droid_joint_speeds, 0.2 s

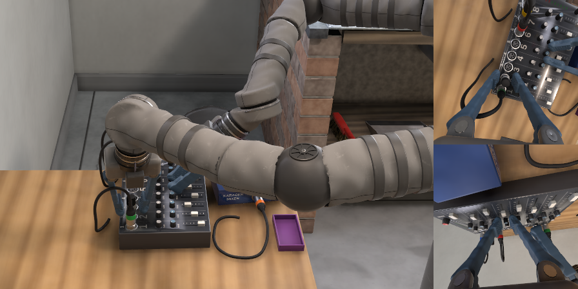R joints 84 22 -106 100 -162 76 -116, 630 -11 883, 64 12 -76, -19 98 0, 17. L joints 81 19 -87 55 -111 84 -63, 704 95 893, 10 -29 -95, -95 -32 0, 30. Camera 457 1151 1727, 7 -84 -54, -99 -10 4

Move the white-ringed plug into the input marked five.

[0.00, 0.00, 0.00, 0.00, 0.00, 0.00, 0.00, 0.86, 0.00, 0.00, 0.00, 0.00, 0.00, 0.00, 0.00, 1.00]
